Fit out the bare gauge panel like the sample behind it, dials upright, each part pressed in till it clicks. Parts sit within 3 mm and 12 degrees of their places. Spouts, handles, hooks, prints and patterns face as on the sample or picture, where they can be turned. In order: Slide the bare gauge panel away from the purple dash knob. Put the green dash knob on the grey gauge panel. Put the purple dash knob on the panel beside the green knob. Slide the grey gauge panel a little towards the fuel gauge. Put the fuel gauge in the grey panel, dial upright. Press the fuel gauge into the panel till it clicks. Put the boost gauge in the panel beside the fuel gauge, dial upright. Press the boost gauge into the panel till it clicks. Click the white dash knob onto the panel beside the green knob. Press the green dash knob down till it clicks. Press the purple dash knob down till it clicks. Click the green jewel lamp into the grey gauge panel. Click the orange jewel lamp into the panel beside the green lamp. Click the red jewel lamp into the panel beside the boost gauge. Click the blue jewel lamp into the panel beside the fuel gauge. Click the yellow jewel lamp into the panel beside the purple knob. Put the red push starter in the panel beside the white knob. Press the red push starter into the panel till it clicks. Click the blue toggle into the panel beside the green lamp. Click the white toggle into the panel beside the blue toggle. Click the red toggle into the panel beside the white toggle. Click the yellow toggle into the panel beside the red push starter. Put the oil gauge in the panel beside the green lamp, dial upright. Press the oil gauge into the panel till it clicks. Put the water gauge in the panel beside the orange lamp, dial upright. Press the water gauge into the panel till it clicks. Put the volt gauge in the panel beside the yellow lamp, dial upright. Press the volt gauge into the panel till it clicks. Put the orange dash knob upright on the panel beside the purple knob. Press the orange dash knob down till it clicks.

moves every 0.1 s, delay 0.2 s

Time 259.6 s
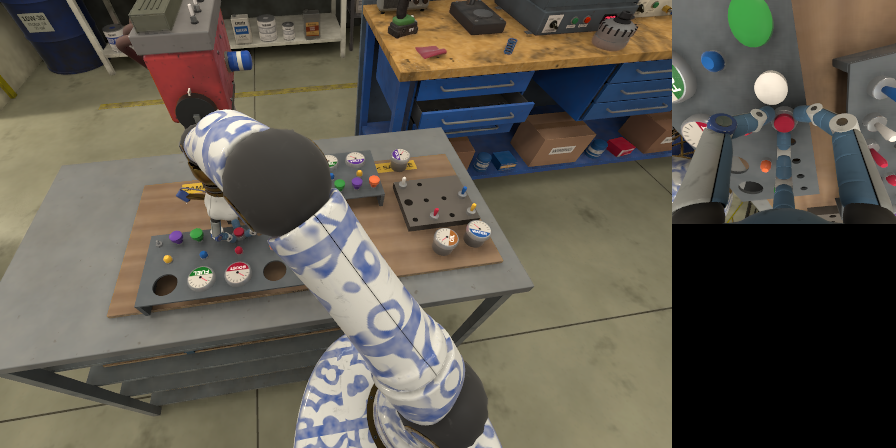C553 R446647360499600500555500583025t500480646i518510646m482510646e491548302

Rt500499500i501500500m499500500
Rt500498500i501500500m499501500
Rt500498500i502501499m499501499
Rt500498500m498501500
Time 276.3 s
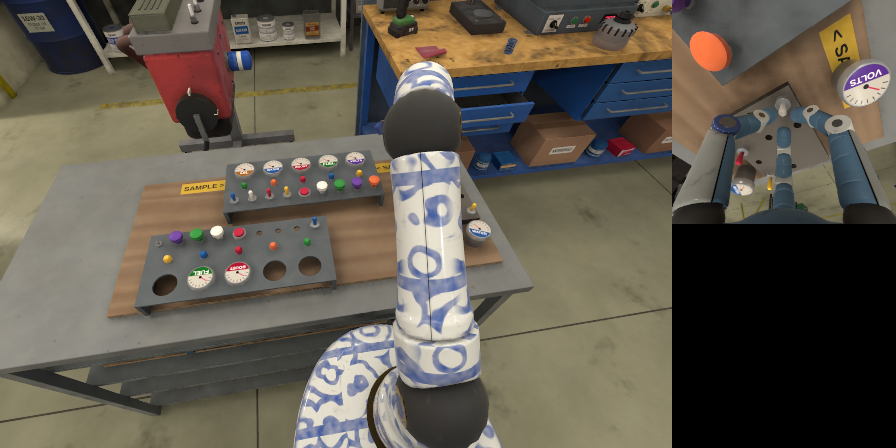C553 R550644409500600500577500564019t500483646i515509647m485508647e530557335

R499515500
R500509500
hold
hold
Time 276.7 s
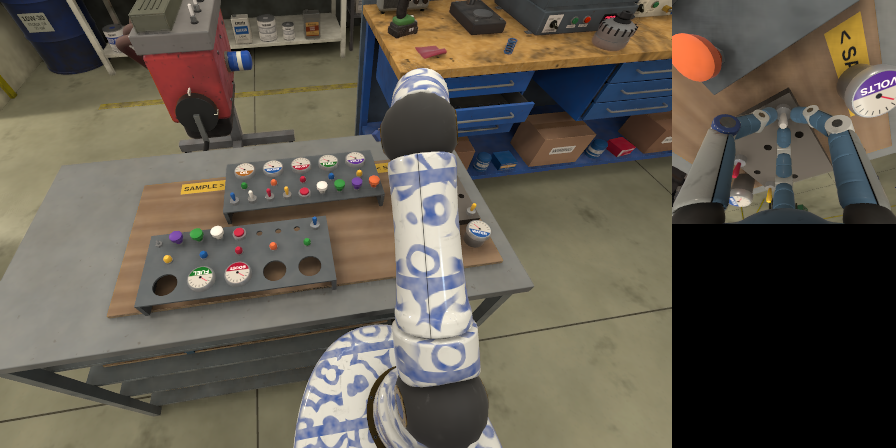C553 R550651409500600500577500564019t500483646i515509647m485508647e530559336

hold
Rt500505500i495498500m504498500
hold
Rt500505500i495497500m505498500
Rt500505500i495497500m505497500
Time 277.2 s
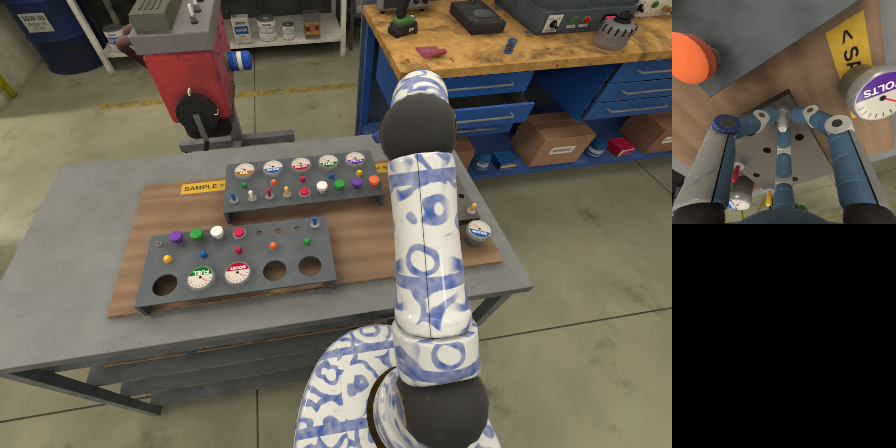C553 R550651409500600500577500564013t500486647i512507647m487507647e530559336

Rt500505500i495497500m505497500
Rt500500499i495497500m500499500
Rt500505497i493496496m507496496
Rt500513492i484491488m517490488
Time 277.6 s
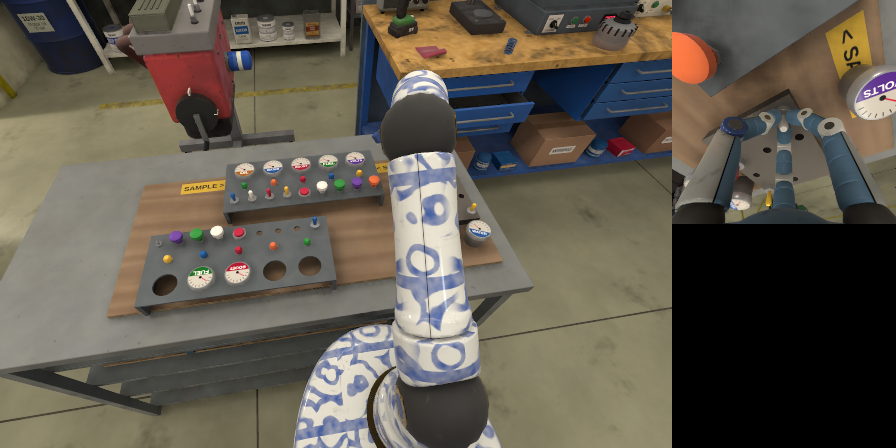C553 R550651409500600500577500564007t500489647i509505648m490506648e530559336

Rt500519489i478487482m524487482
Rt500515492i483490487m519489487
R500492499
R500477499
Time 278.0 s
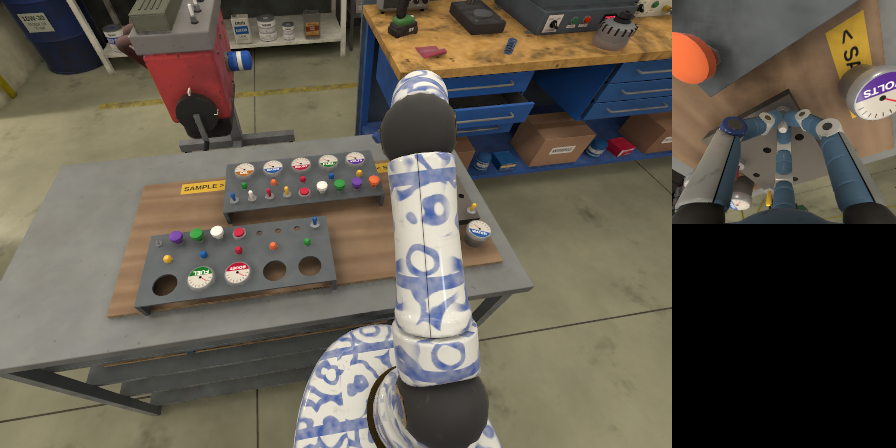C553 R550651409500600500577500564003t500490646i507504646m491505646e530559336

R495464497
R486457492
R475459485
R465467478t500516491i481489486m521487485
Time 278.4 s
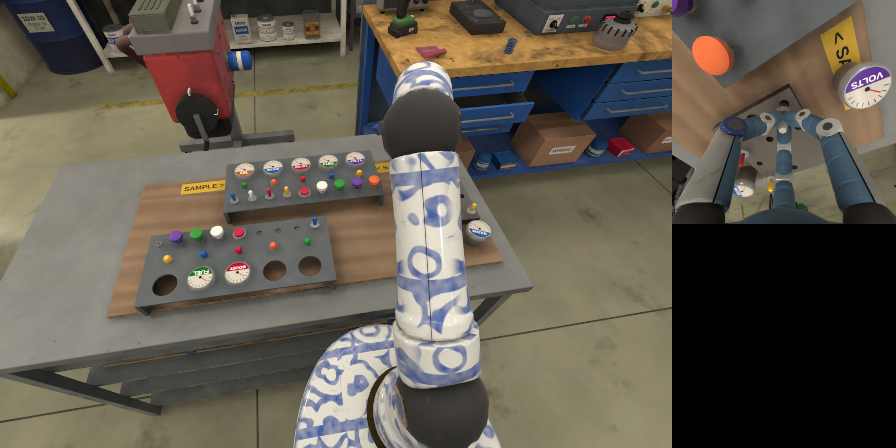C553 R548640408500600500577500564004t500490646i507504646m491505646e529553331

R457478474t500518490i479488484m523486483
R454488473t500520488i477486481m525485480
R453495472
R453498472i477486482m525484480
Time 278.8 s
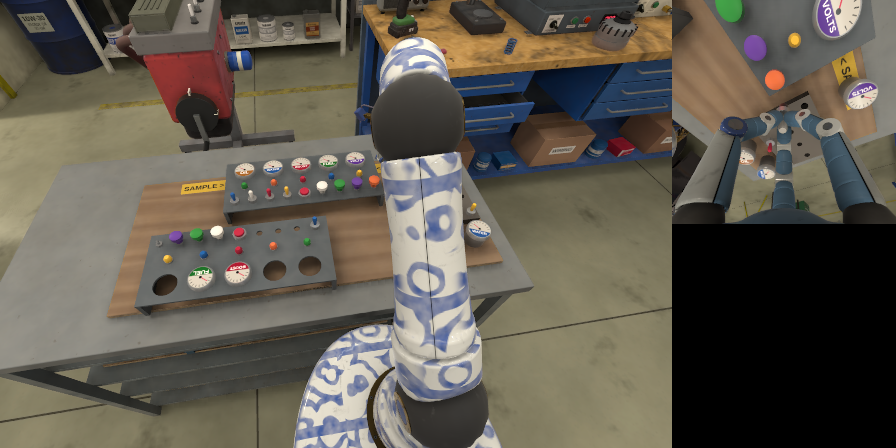C553 R530627397500600501577499564003t500490646i507504646m491506646e522543318

R452499472t500517490i480488485m522486483
R453499472499499500500t500519489i478487483m524485482
R453500471t500517490i480488485m522486483
R453501471t500514492i484491489m518488487
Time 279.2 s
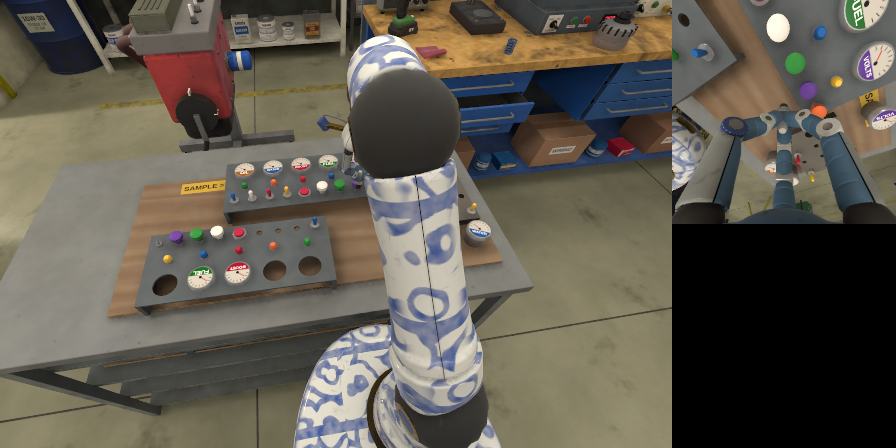C553 R509627384500600501576499564003t500490646i507504646m491505646e517537308

R454504472
R454508473
R458515475
R467523480
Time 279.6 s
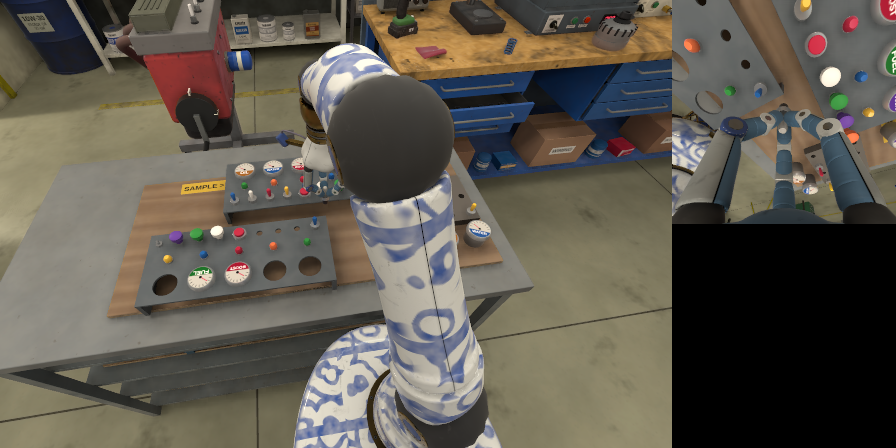C553 R492628373500600500576500565003t500490646i507504646m491505646e512535300

R481522488t500515492i483490488m519487486
R492513495t500517490i480488486m521485484e491503501
R498506499t500516491i482489487m520486485
Rt500514492i484491489m518487487
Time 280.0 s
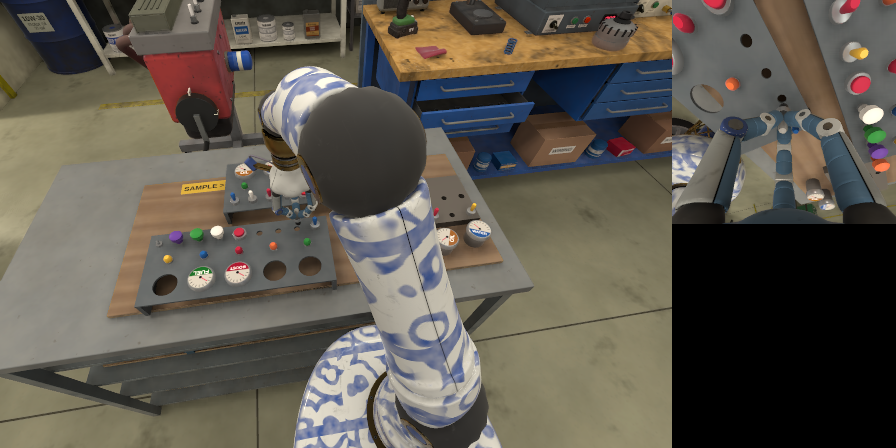C553 R480637366500600500576500565003t500490646i507504646m491505646e508537299

hold
R500500500
hold
hold
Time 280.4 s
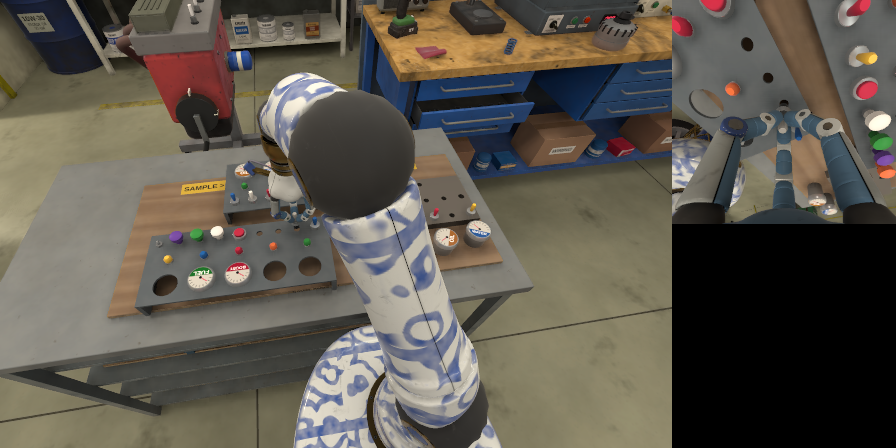C553 R479638366500600500576500565003t500490646i507504646m491505646e507537300

hold
R500502501498500499500t499521488i477486482m525483480
R500504502497500499500t499523485i474485478m528482476
R500506502498500499500t499523485i474484478
R500507500t499523485
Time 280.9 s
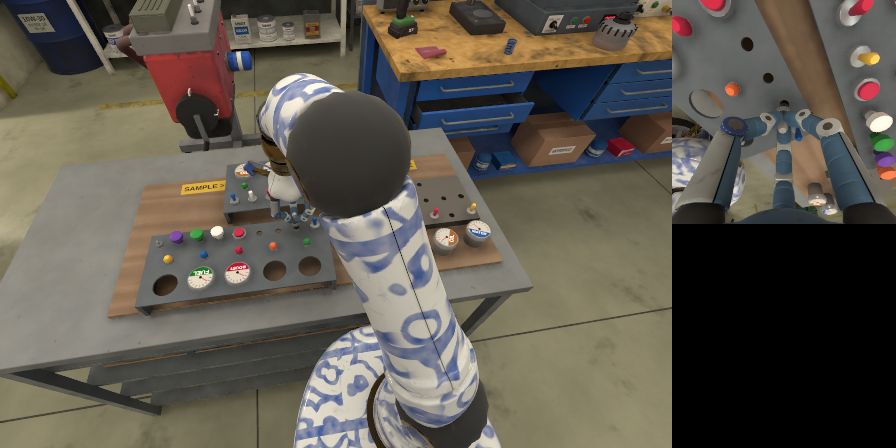C553 R479639366501600498576501565003t500490646i507504646m491505646e506538301

R500509500t499523485m528481475
R500512500t499523485
R501511500
R500508500
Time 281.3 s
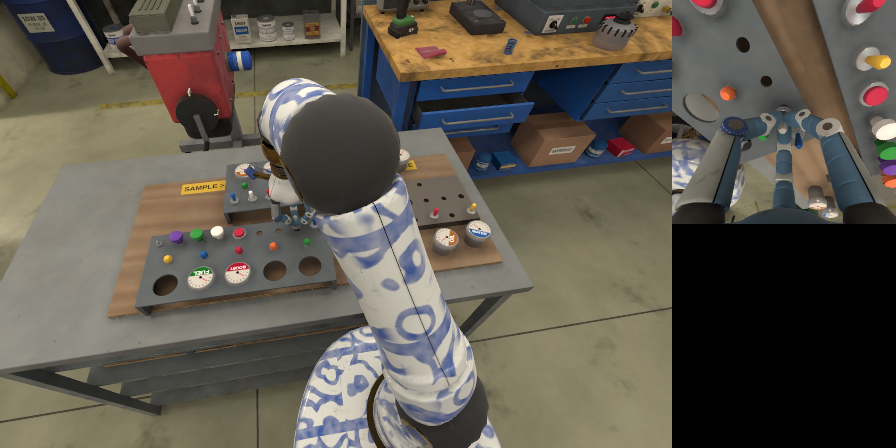C553 R479643366501600497576501565003t500490646i507504645m491505646e505540303

R500506500
R500507500t499524483i473484476m530480473
R500510500t499527481i469482472m533479469
R500512500t500530478i466480465m536479465
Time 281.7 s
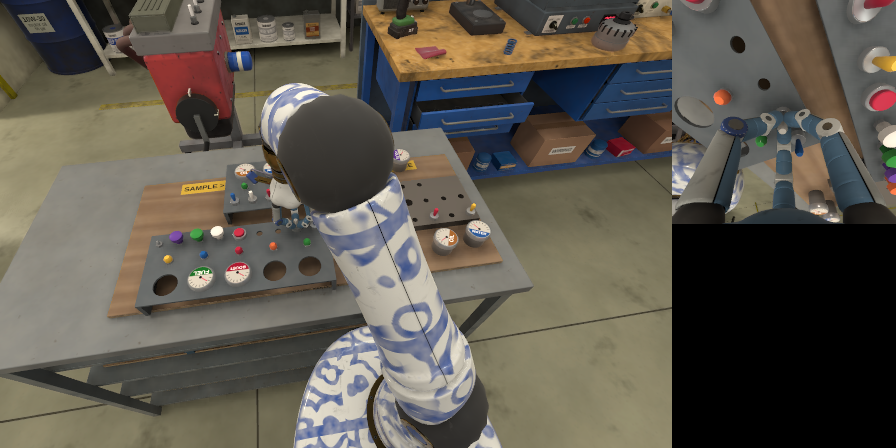C553 R479645367501600497576501565002t500490645i507504645m491505646e504540304

Rt500531477i465480463m537479463
R500511500499500500500
hold
hold
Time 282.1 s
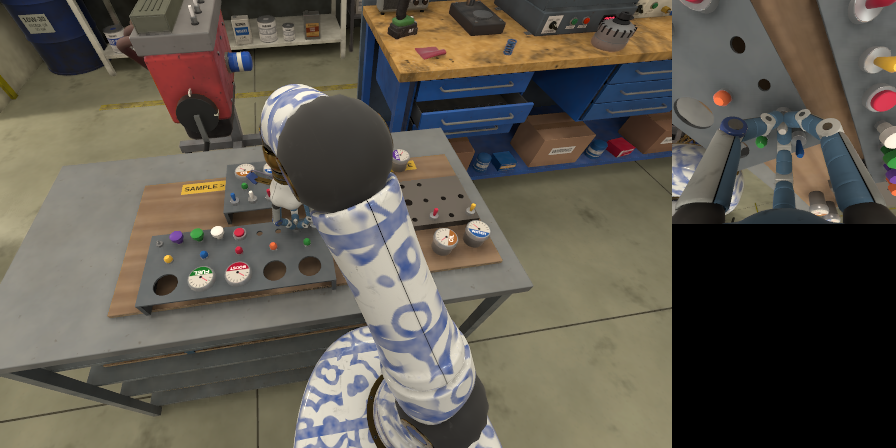C553 R479645367501600497576501565002t500491645i506504645m492505645e504540304

R500508500t500517490i479488485m522487485
R500505500t500500501i499500500m501500500
R500503500t500499500i501500500m499500500
R500501500t500499500i501501500m499501500
R500499500t500499499i501501500m499501500
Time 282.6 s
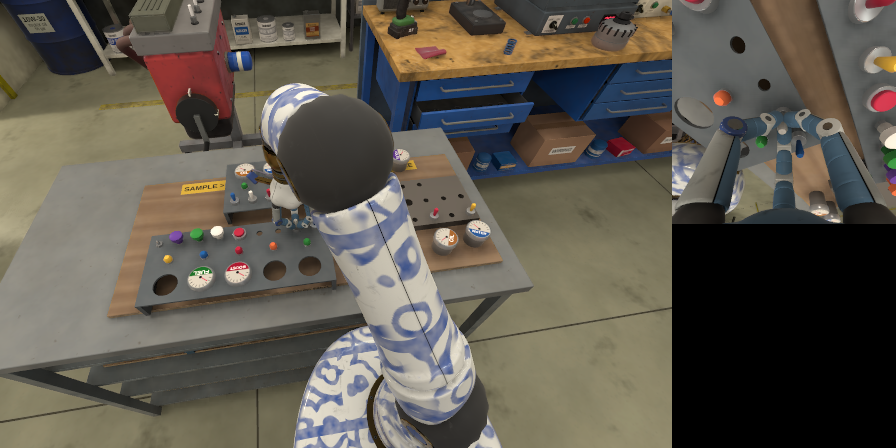C553 R479645367501600497576501565005t500489646i507504645m490506646e504540304

R500495500t500498499i502501500m498501500
R502483500t500497499i503502500m498502500
R508472501
R526473504i501501500m499501500
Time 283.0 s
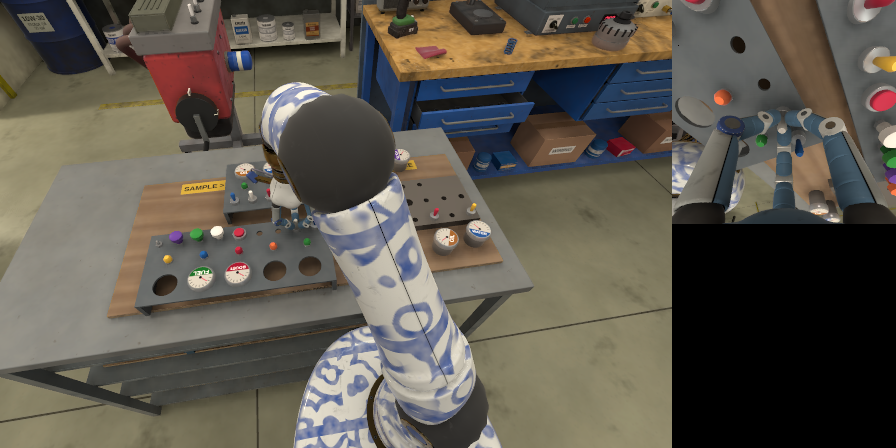C553 R480642366501600497576501565011t500486645i510506645m488507646e505539302

R544481507i503502500m499500500
R553489508500500500500t500499501i503502501m498500501
R556495509501500500500t500498501i503502501
R556498509i502501501m498501501
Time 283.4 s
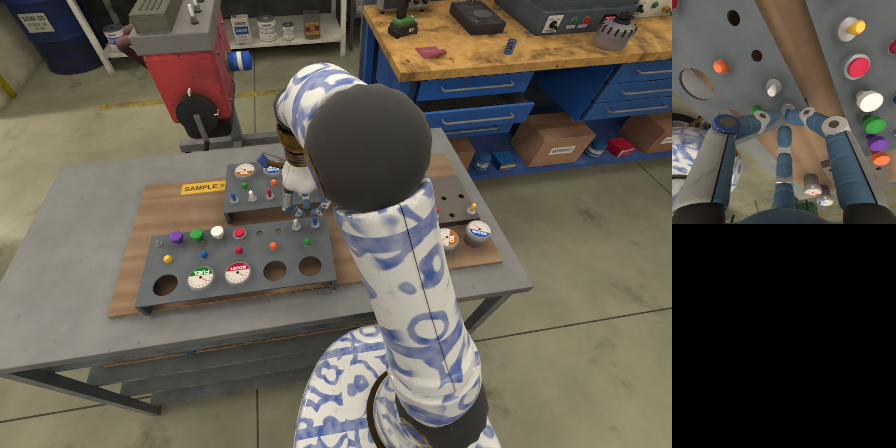C553 R496633369501600497576501565014t500484645i512507645m487508646e514535300

R554499509t500499501i502501501
R556500509
R556500509501500500500
R555500508
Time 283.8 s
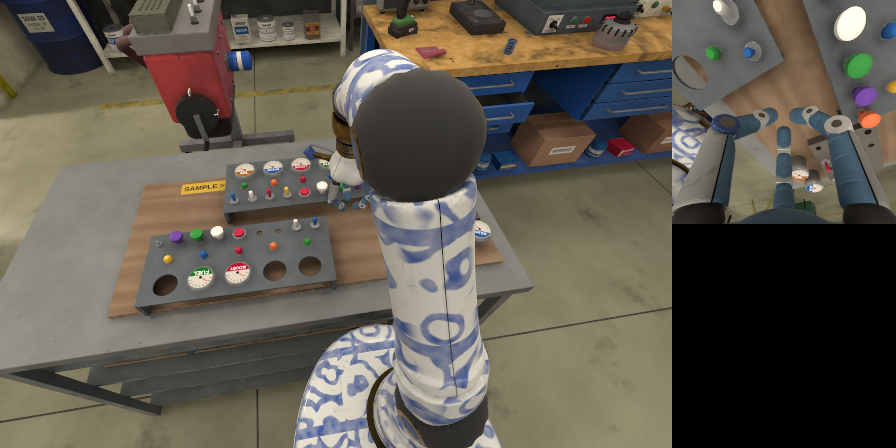C553 R520633373501600498576501565018t500483646i515509647m485509647e521534302

R555500508
R555502509501500500500
R555504509
R554508509
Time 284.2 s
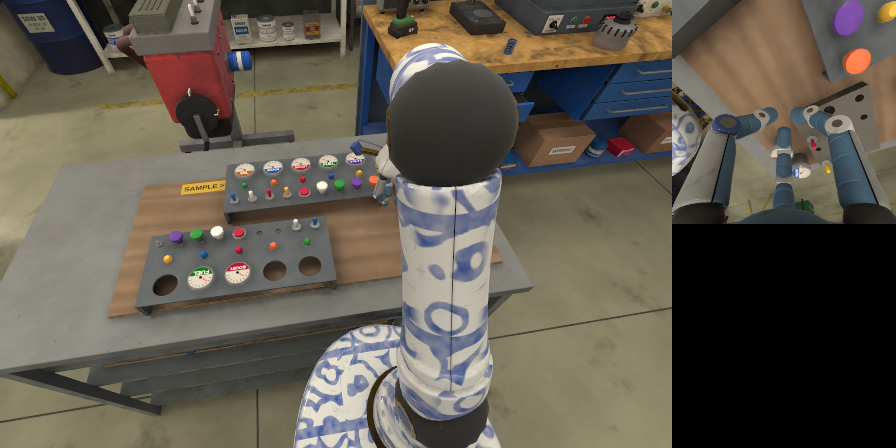C553 R544633377500600499576501565019t500483647i515509647m485509647e528535307

R550515508501501499500
R538523506
R524527504501500500500
R510519502
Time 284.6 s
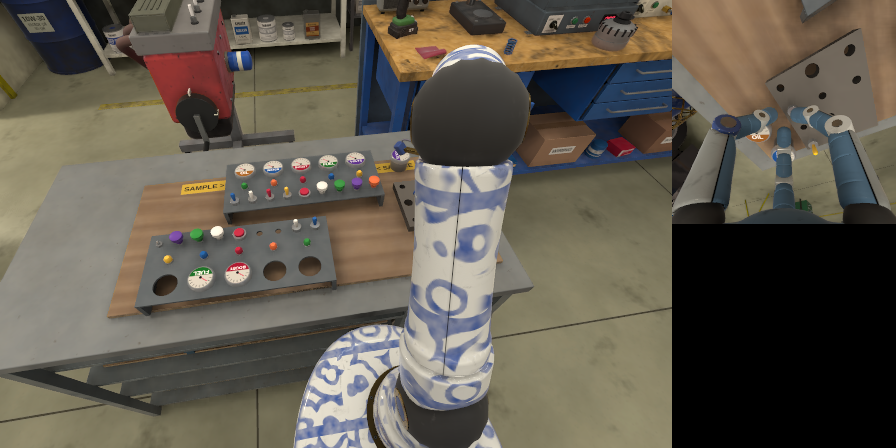C553 R563638381500600499577500564019t500483647i515509647m485509647e534539316

R503508500
hold
hold
hold
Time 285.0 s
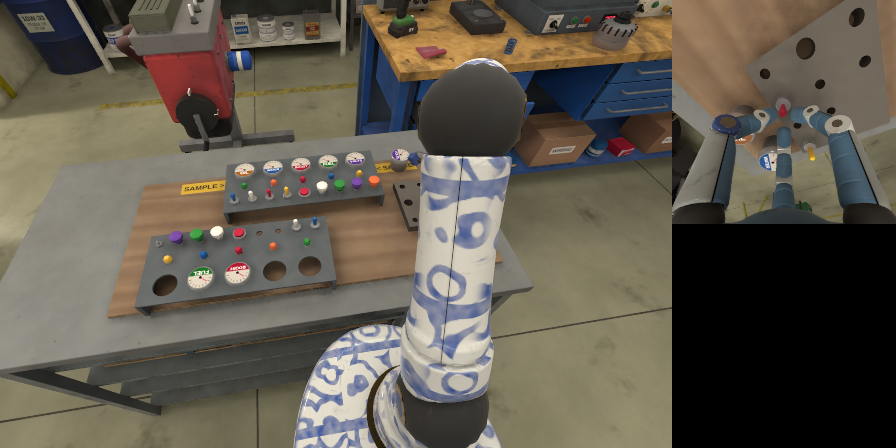C553 R568645381500600500576500564019t500483647i515509647m485509647e536541319

R500506500
R500513500
R499516500
R499515499
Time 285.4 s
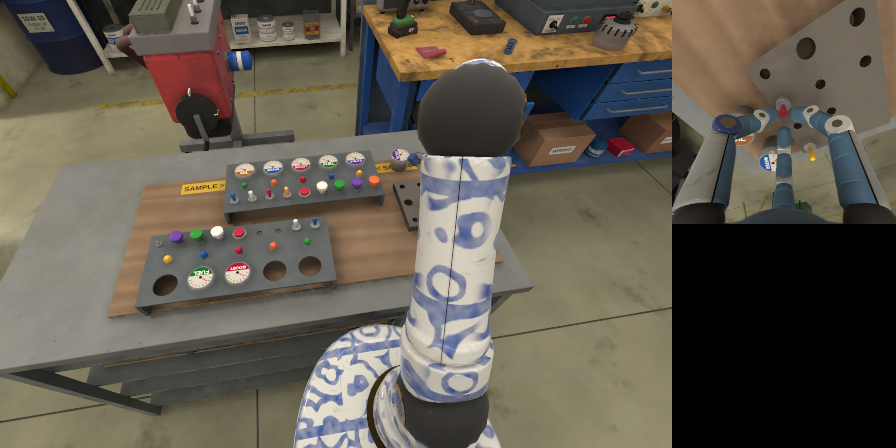C553 R568646382500600500576500564019t500483647i515509647m485509647e536542320

R500509499
hold
hold
hold
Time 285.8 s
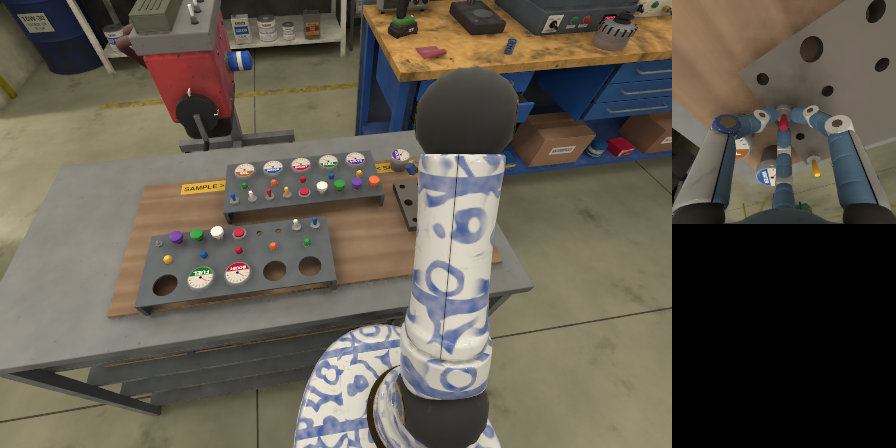C553 R568651381500600500576500565019t500483647i515509647m485509647e536543322

Rt500505500i496497500m505497500
hold
Rt500505500i495497500
Rt500505500i495497500m505497500
Rt500505500i495497500m505497500
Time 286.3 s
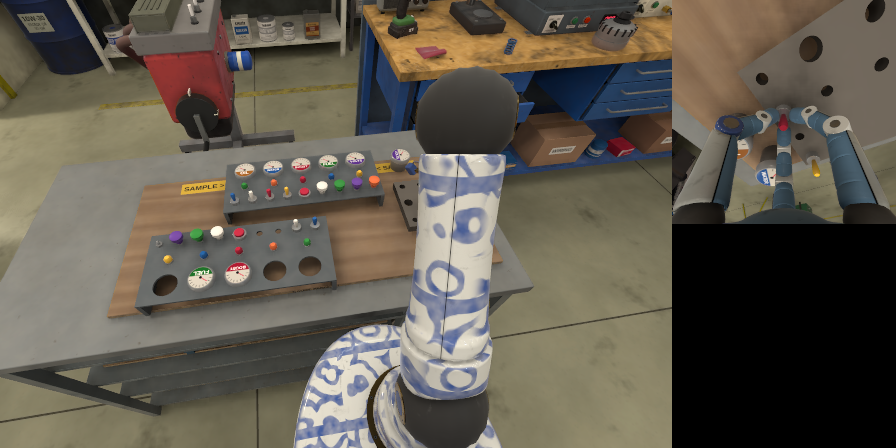C553 R568651381500600500576500564010t500487647i512506647m489506647e536543321

Rt500501500i499500500m503498500
Rt500508495i489494493m510494493
Rt500515490i480488485m520489485
Rt500521486i473484478m526485478
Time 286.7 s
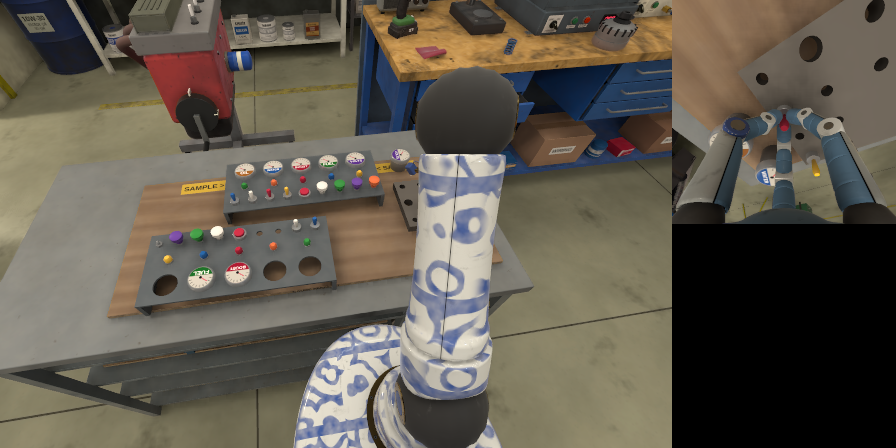C553 R568651381500600500576500564006t500489647i510506647m491505648e536543321

Ri474485480m525486480
R500492500t500519488e495499498
R500477500e495494491
R495463499
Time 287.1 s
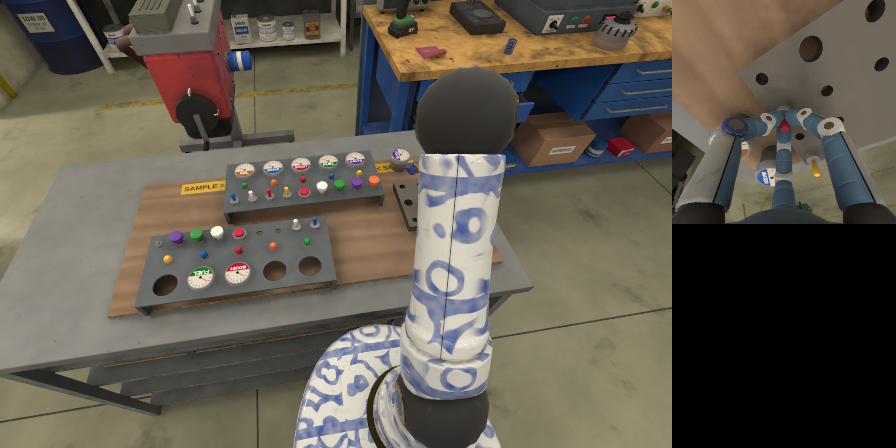C553 R567650381500600500577500564003t500491646i509505646m492504646e535543321

R489454498
R478454497
R466461495
R457471493
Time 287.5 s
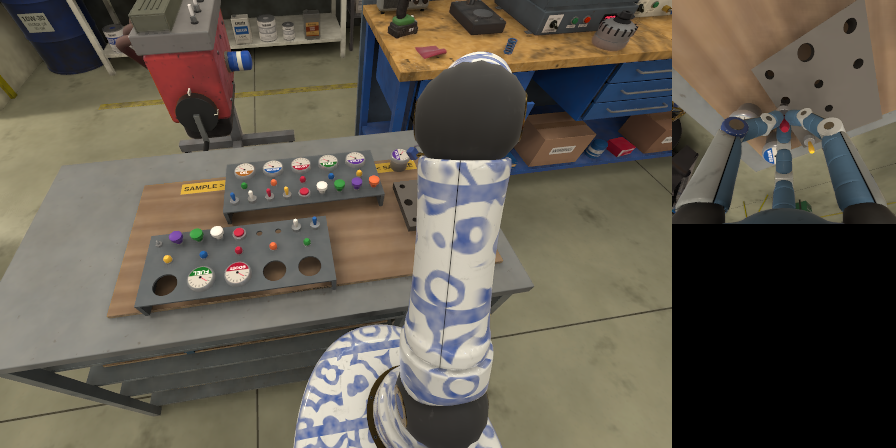C553 R564634381500600501577500564003t500491646i509505646m492504646e533537312

R450481492
R447490491499500500500
R446495491
R445498491
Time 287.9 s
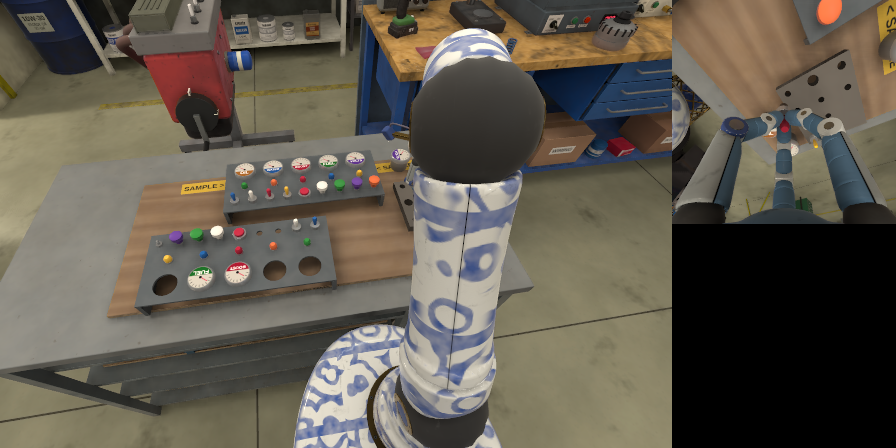C553 R545623378500600501577500564003t500491646i509505646m492504646e528532302

R446500492
R446500491
R447500491500500500500
R446500491
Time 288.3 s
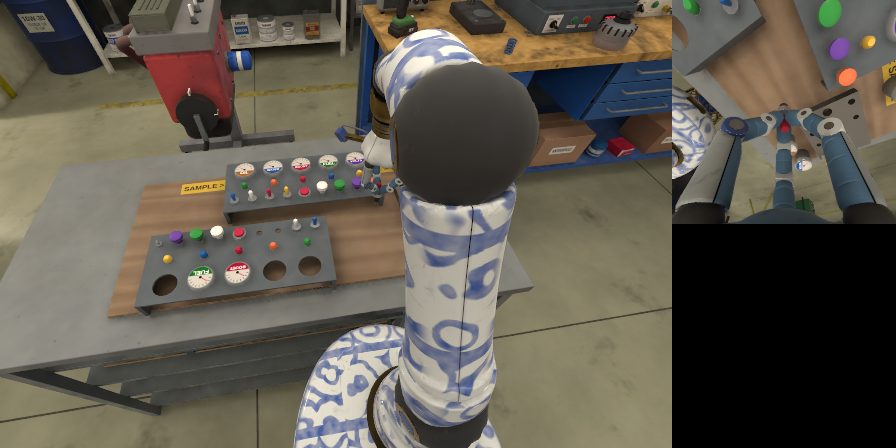C553 R518623373500600500577500564003t500491646i509505646m492504646e524531297

R446500492
R446501492
R446503491
R447508491
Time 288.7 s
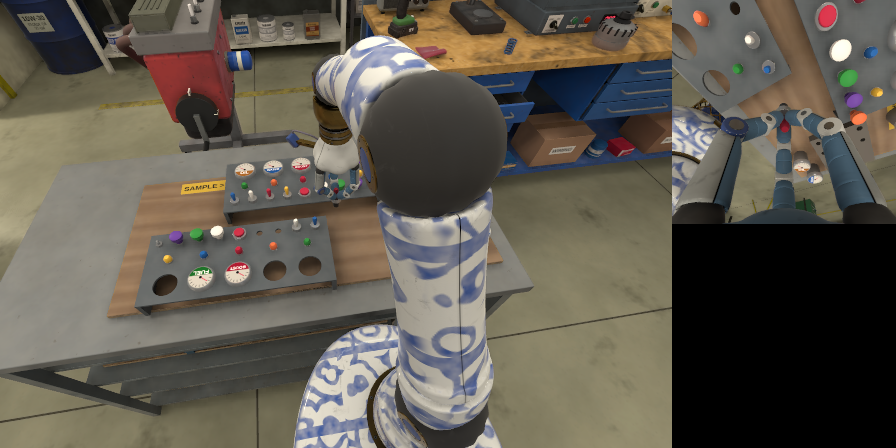C553 R497623369501600500577499564003t500491646i509505646m492504646e517532296

R449514492
R456522494e474512506
R470531495
R483529497
